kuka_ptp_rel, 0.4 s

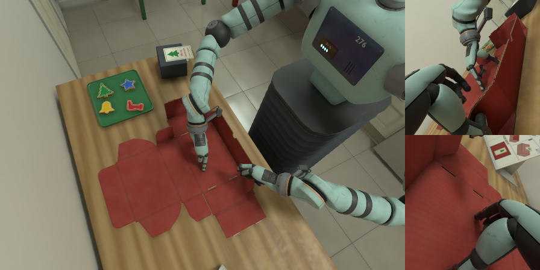R joints 56 26 -58 76 86 -60 -5, 504 5 10, 0 0 -100, 33 94 0, 62, tips 13 -12 102, 13 89 104, 5 36 62. L joints 10 45 -23 118 71 -45 -6, 420 145 62, 27 -33 -90, -58 69 -43, 27, tips 13 -12 91, 13 -66 91, 5 -36 62. Torso joints 294. Base. Camera 680 285 759, -25 -41 -87, -89 44 5

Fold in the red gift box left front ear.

R: PTP_REL {A1 -0.12, A2 -0.13, A3 -0.01, A4 -0.27, A5 0.00, A6 0.14, A7 -0.28}
R: GRIP(47.5)
R: SET_thumb({thumb_x 0.0, thumb_y 1.0, thumb_z 1.3})
L: PTP_REL {A1 5.45, A2 -7.01, A3 -2.16, A4 -2.08, A5 -5.92, A6 -5.61, A7 6.58}
L: GRIP(24.9)
L: SET_thumb({thumb_x 0.3, thumb_y -1.8, thumb_z -0.6})
SET_torso({t1 1.2})
